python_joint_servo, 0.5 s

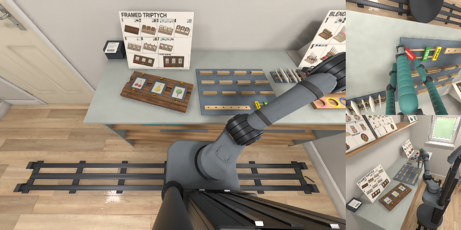R joints 43 19 39 64 -31 111 31, 374 -425 27, -4 24 -97, -77 61 18, 65. Torso joints 549. Base. Camera 4 171 564, 47 1 -89, 3 -100 0
arm.servo_j([0.743, 0.333, 0.677, 1.110, -0.546, 1.932, 0.541])
arm.gripper.move(0.065)
torso.move(0.549)
base.move(0.000, 0.000, 0.000)

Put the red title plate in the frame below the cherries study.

arm.servo_j([0.766, 0.288, 0.643, 1.070, -0.597, 2.033, 0.489])
arm.gripper.move(0.060)
